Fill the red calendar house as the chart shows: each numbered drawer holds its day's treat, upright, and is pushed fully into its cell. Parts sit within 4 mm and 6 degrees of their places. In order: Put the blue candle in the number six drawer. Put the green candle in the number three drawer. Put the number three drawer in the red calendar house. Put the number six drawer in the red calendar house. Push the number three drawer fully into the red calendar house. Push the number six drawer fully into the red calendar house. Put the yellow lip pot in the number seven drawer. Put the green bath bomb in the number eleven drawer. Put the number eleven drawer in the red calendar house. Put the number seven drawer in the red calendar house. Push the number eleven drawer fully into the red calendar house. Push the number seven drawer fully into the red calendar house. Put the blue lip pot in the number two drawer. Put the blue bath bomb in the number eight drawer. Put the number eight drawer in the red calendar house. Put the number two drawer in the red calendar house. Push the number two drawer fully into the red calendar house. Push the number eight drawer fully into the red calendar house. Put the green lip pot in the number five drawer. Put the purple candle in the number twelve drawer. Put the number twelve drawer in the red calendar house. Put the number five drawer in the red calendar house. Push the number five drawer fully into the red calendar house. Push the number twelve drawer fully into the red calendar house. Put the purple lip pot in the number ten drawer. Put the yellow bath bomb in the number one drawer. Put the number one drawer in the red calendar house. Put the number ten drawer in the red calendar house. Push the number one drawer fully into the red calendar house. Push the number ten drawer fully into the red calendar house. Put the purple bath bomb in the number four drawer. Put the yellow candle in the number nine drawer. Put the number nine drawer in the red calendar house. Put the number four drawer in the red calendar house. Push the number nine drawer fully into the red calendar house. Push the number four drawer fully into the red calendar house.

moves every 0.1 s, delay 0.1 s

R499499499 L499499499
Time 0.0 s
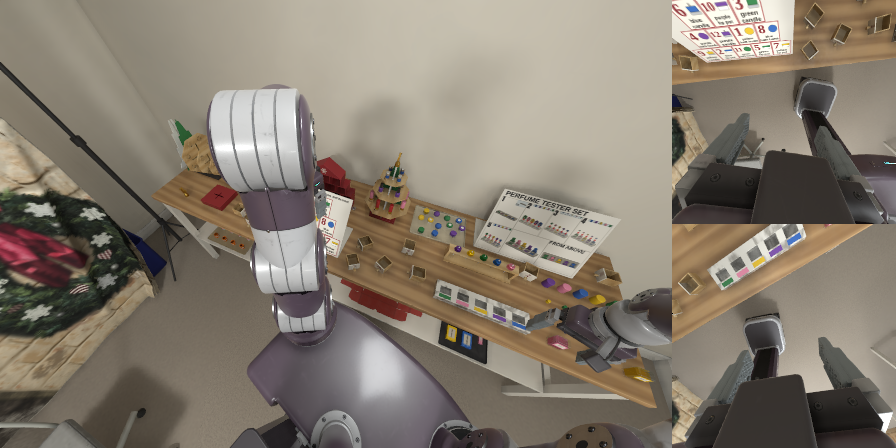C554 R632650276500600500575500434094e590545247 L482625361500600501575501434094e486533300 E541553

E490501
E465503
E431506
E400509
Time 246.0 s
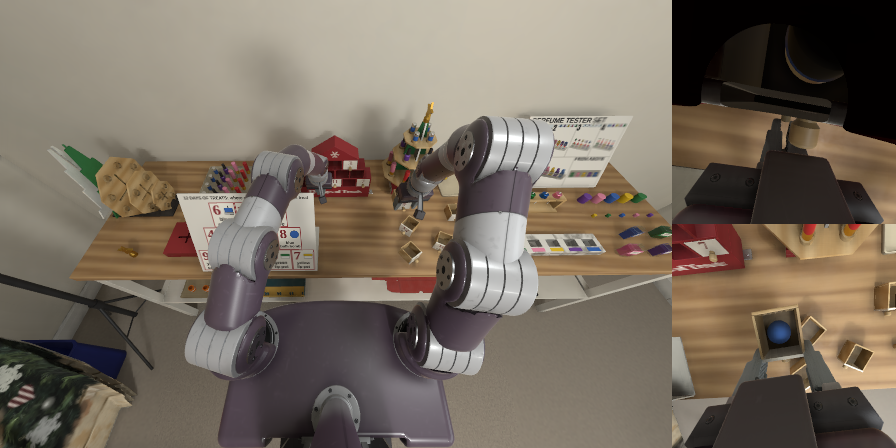C557 R561659374498597525600500510052e557551312 L486680409500594535600500501011e473584334 E500557

R465499520
R466498521500498501500
R466499521
R465499521
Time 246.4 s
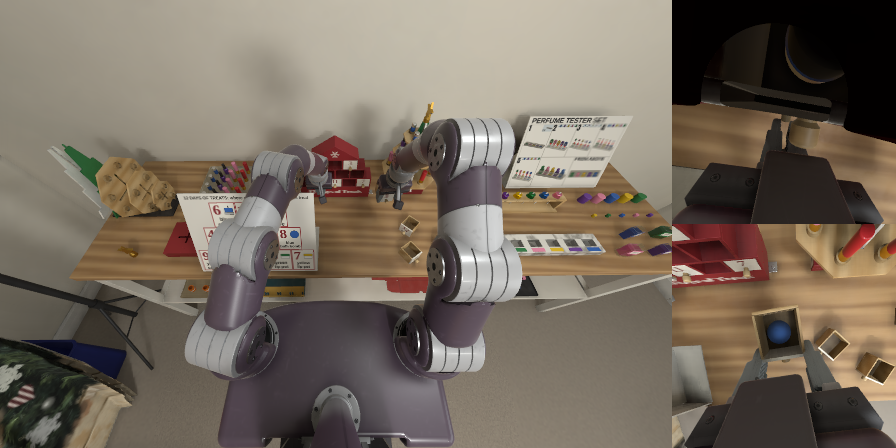C557 R547659383497597525599500512052e550555317 L486680409500594535600500501011e473584334 E500557

R466499520501499500500
R466499520501498500500
R468502519501498501500
R471505518
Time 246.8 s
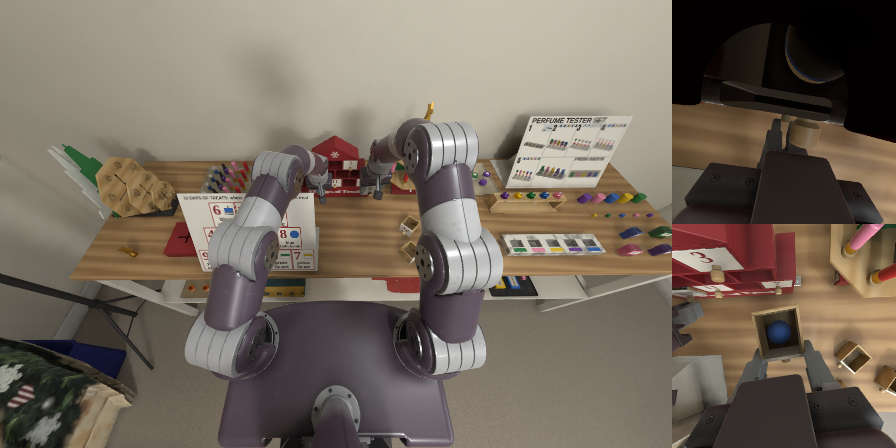C557 R535659391497597525599499514052e542560322 L486680409500594535600500501011e473584334 E500557

R482511516
R493514513
R499510508
hold
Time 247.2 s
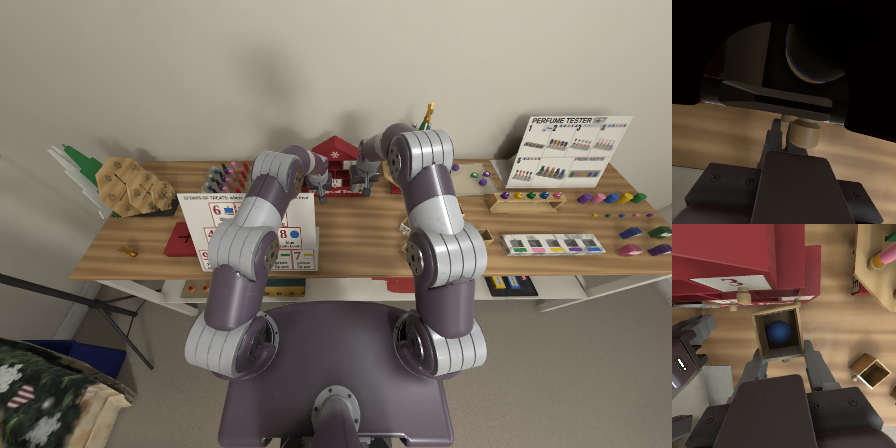C557 R526664398496597525599500515052e538567327 L486680409500594535600500501011e474584334 E500557

hold
hold
hold
R500494493
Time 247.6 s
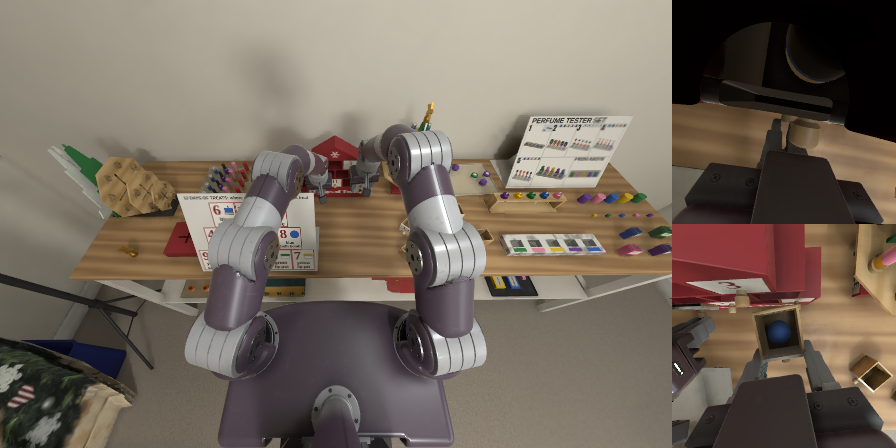C557 R527665399496597526599500515052e538568328 L486680409500594535600500501011e473584334 E500557

R500489486
R500487483
R500488483
R500488483
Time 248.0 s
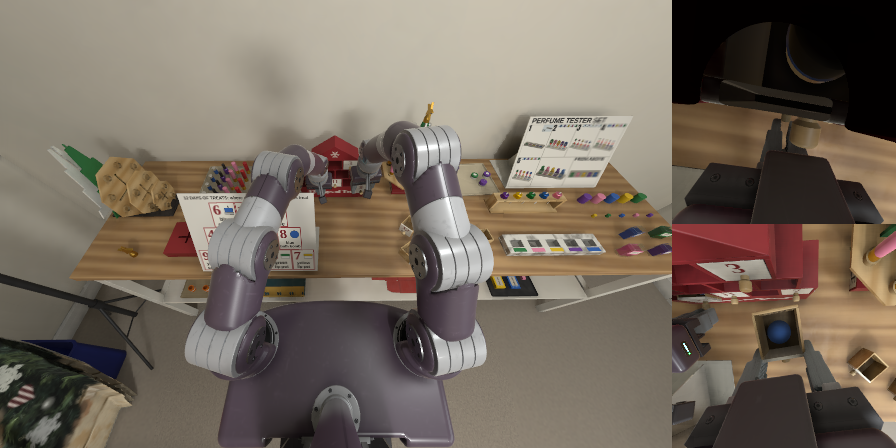C557 R527661394496596526599500515052e539563324 L486680409500594535600500501011e473584334 E500557

R500488484
R500492490
hold
hold
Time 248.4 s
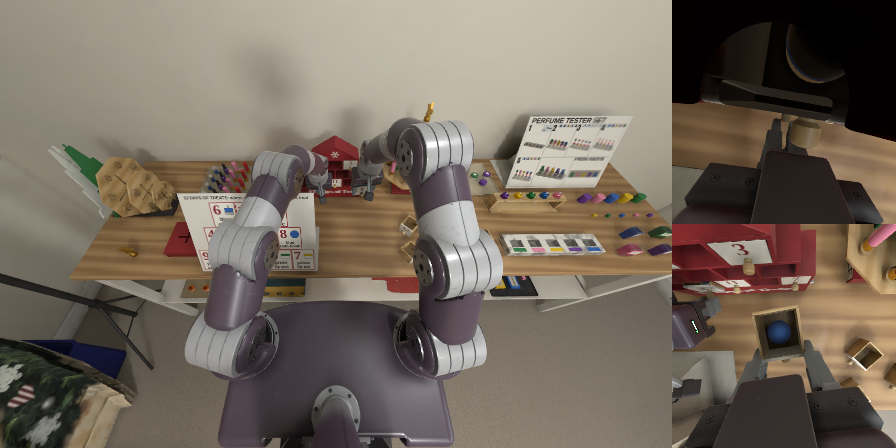C557 R527657389496597526599500515052e539558320 L486680409500594535600500501011e473584335 E500557

hold
hold
R500502504 L500489498499500500515
R500506509 L500475498
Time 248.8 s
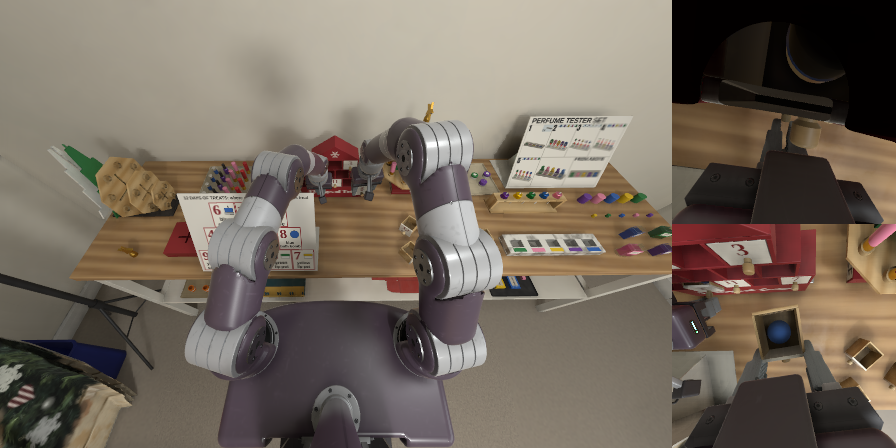C557 R527657389496597525599500515052e539558320 L486680409500594534600500501011e473584334 E500557

R500508511501499500500 L500464500500500500491
R500508510 L500463498
R500508510 L500461498
R500507511501500499500 L499461497
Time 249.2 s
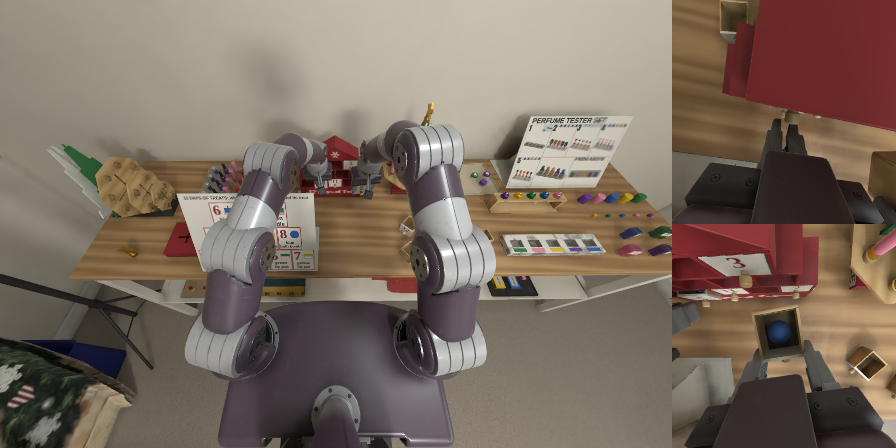C557 R527661394496597526599500516052e539562323 L486666409500594534600500501010e473576331 E500557

R500508511502500499500 L495462495
R499508510 L492464492
R499504506 L487467487
L483470482
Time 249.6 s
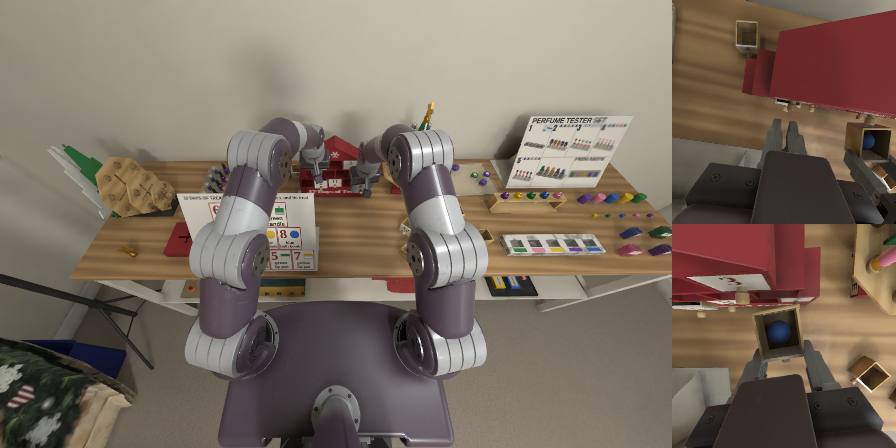C558 R527665398497596527599499516052e538567327 L484651407500594534600500501010e471567326 E500557

L478474477
R500499498 L475479475
L474483473
L473486473
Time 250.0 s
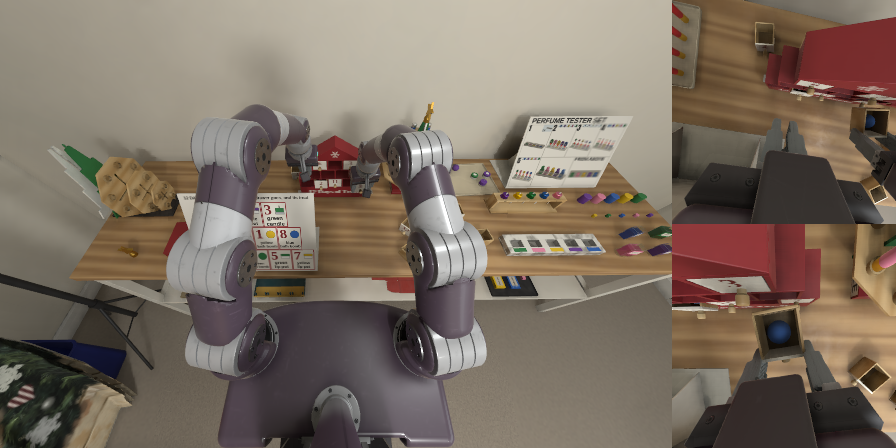C557 R527665399497596527599499516052e538567327 L475641398500594535600500501010e466556318 E500557

L473488472
L472488472
L472488472
L472488472
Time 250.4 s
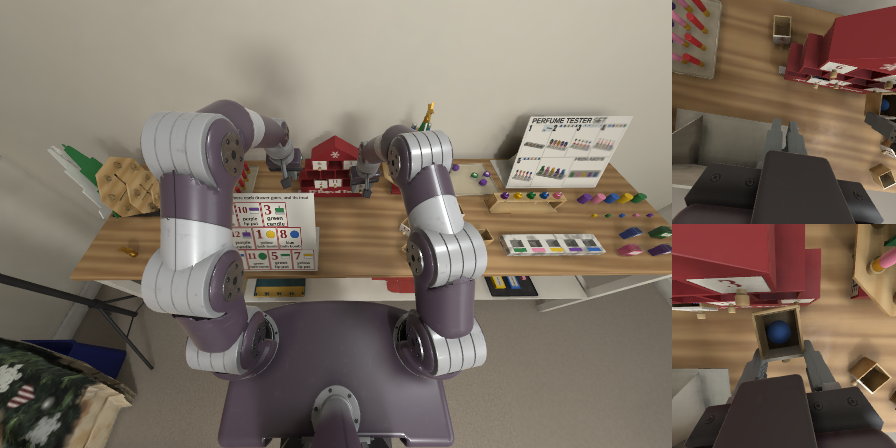C557 R527665399497596527599499516052e538567327 L464636387500594535600499501010e460548308 E500557

L473488472
L473488471
L473488472
L472488472
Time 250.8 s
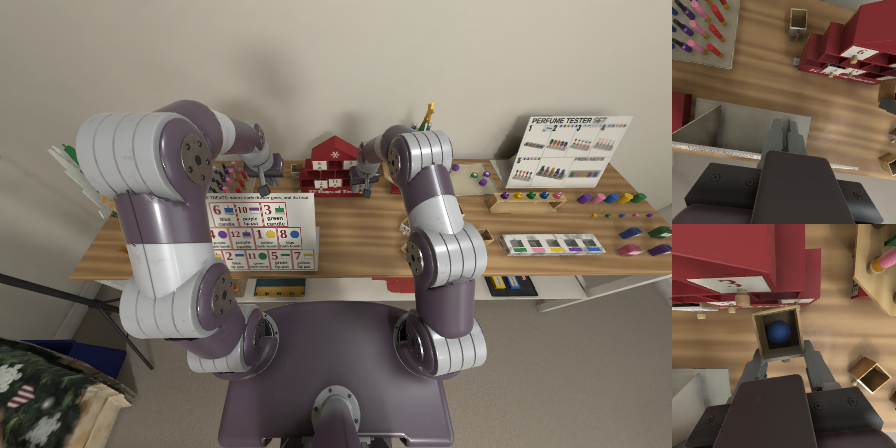C557 R527665399497596527599499516052e538567327 L453631376500594535600499501010e455542298 E500557

L472488472
L473488472
L474489470
L475491467
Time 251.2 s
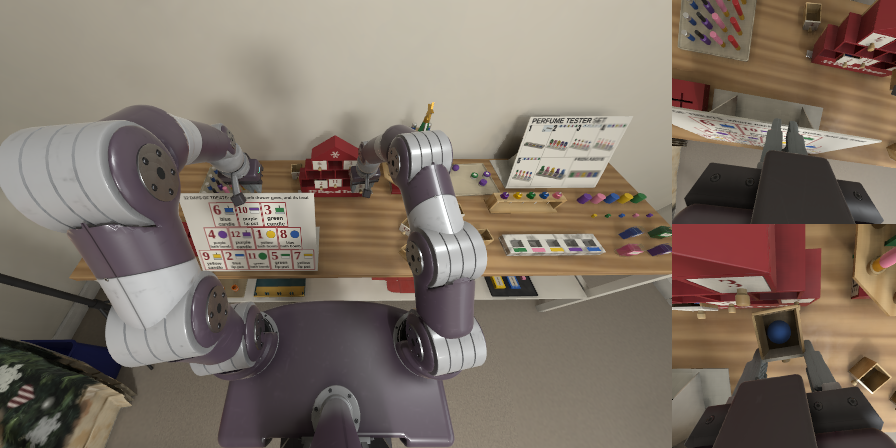C557 R527665399497596527599499516052e538567327 L441627365500594535600499501010e452538287 E500557

L476495460
L477503455e501493472
Re500500501 L483521463e498496490
L490539475e493503509
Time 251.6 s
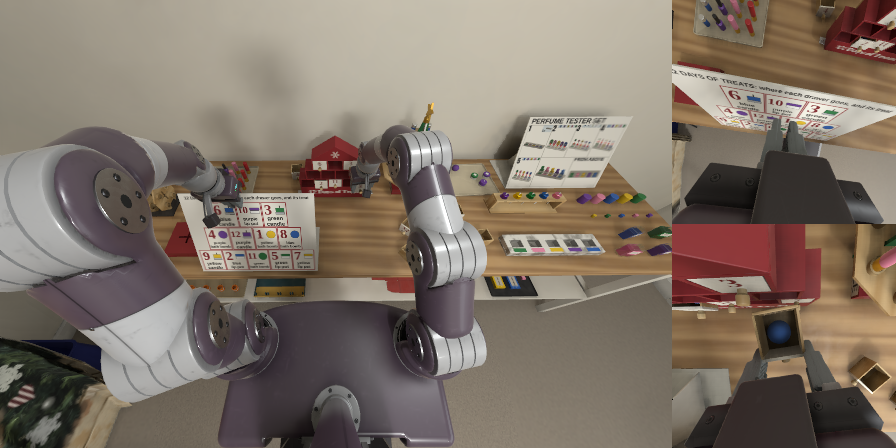C557 R527665399497596527599499516052e538568328 L431627349500594535600500501010e452535275 E500557

L496545487e490509520
L499539495e491511523
L500523497e493507515
L500508497e497502506
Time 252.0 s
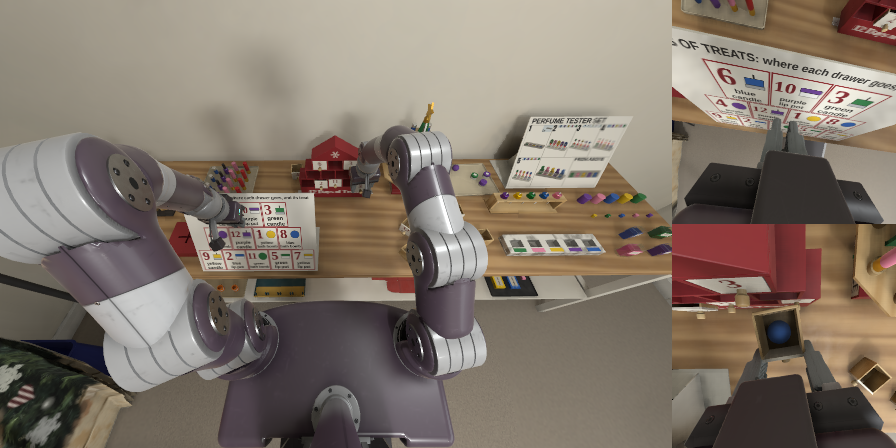C557 R527665399497596527599499516052e539568327 L430644345500594534600500501010e449537281 E500557

Le499500501
hold
hold
hold
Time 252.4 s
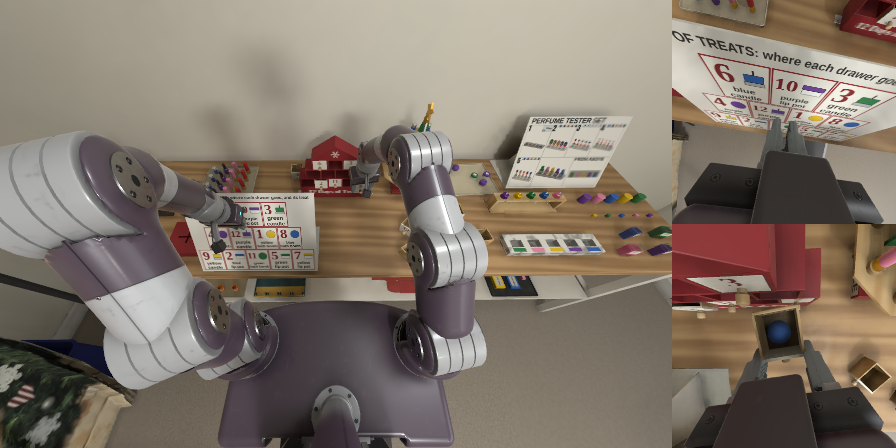C557 R527665399497596527599499516052e538568328 L429644345500594534600500501010e448538283 E500557

R501499500 L501499499
L502499499
hold
hold
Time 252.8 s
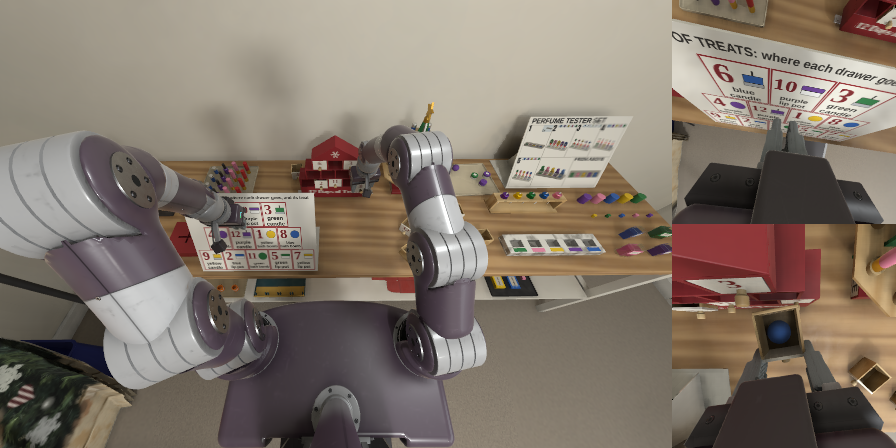C557 R527665399497596527599499516052e539568328 L430644345499594534600500501010e448538282 E500557

hold
R500501500504500501500
R500502501507500502500
R500502501508500502500
R500501502506501502500
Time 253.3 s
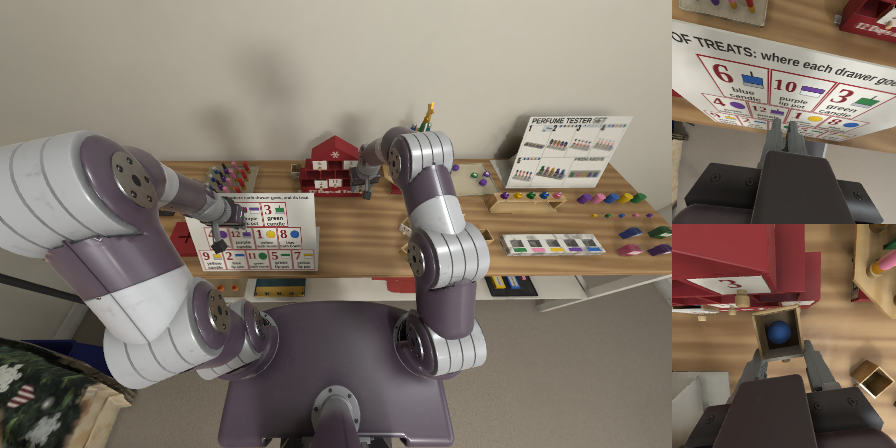C557 R527665399495595532599500516052e539567327 L430645345500594534600500501010e448538282 E500557

R500501505504501501500
R500500507
hold
R501499501
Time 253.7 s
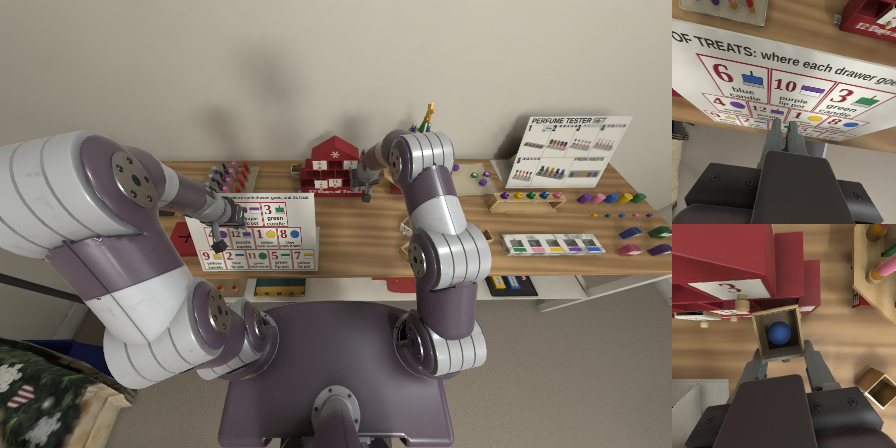C557 R527666402494593538599500515052e539568327 L430644345500594534600500501010e448538283 E500557

R503501499
R504502499499501500500
R502502501498502500500
R501500502496505500500
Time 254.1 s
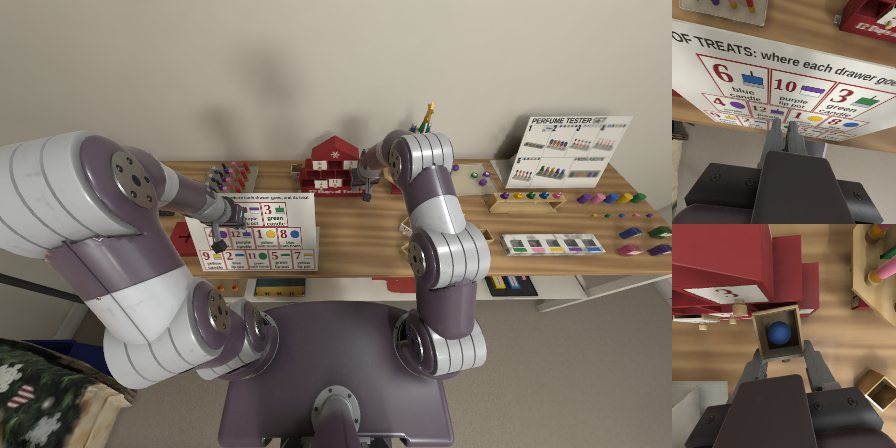C557 R527667402494593537599500514052e539568328 L430644345500594534600500501010e448538283 E500557

R500497503494508499500
R498496504494509499500
R498496506495507500500
R498495506496505500500
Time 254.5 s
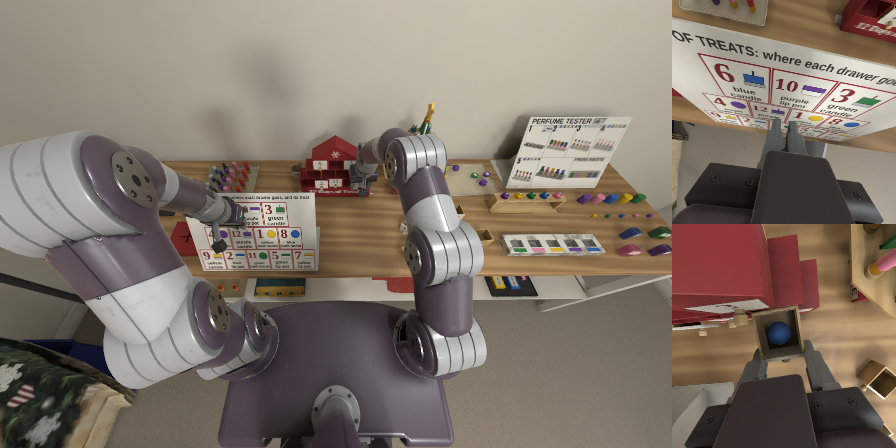C557 R527666404498595530600500506052e538571330 L430645345500594534600500501010e449538283 E500557

R499496503498503500500
hold
hold
R501498504
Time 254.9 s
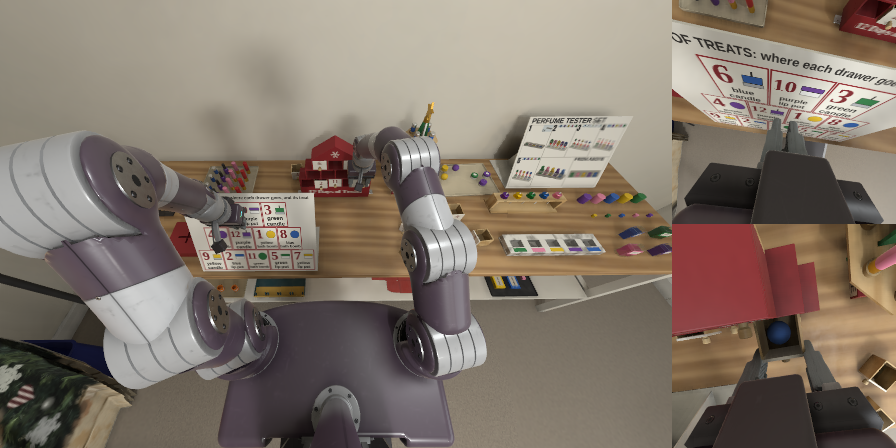C557 R525665405500596526600500501052e537573331 L430645344500594534600500501010e448538282 E500557

R501498510
R501498513
R501498512
R501498507
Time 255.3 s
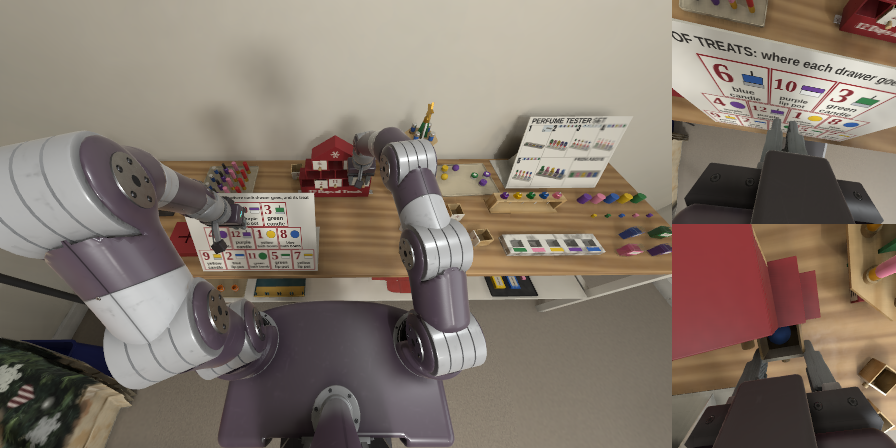C557 R525665409500597526600500501052e537576333 L430644345500594534600500501010e448538282 E500557

R501498502501500500515
R501498499501500500510
hold
hold
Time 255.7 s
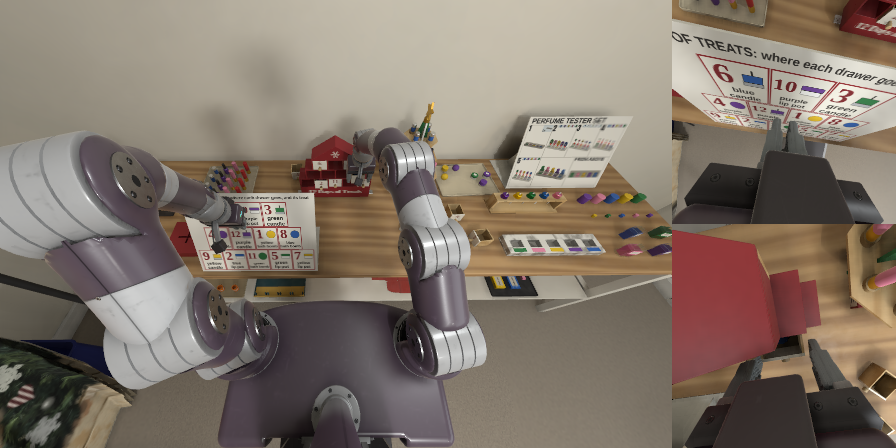C557 R526665411500596527600500501062e537577334 L430644344500594534600500501010e448538282 E500557

R501500497
R501500487
R501500477
R500504477
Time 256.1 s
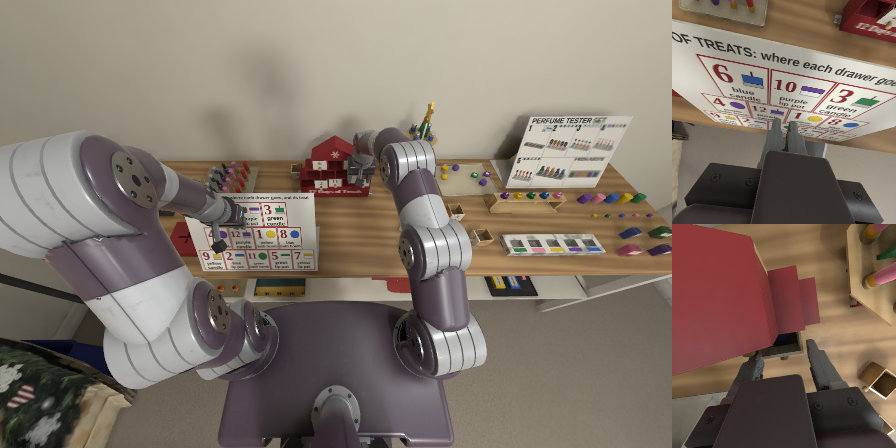C557 R526665409500596527600500501062e537576333 L430645344500594534600500501010e448538282 E500557

R500510483499501501500
R500509491498501501500
R501503497
hold
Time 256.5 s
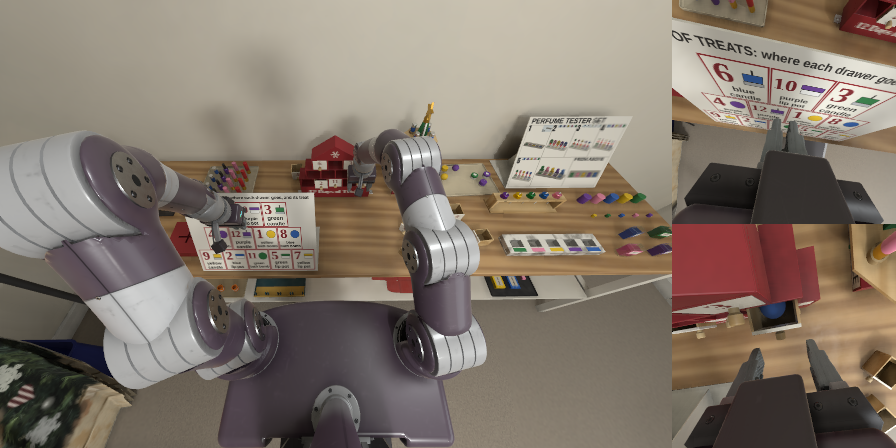C557 R525668402499597526600501500062e537572331 L430644345500594534600500501010e448538283 E500557

hold
hold
R501499499500500500460
R500500499500500500460
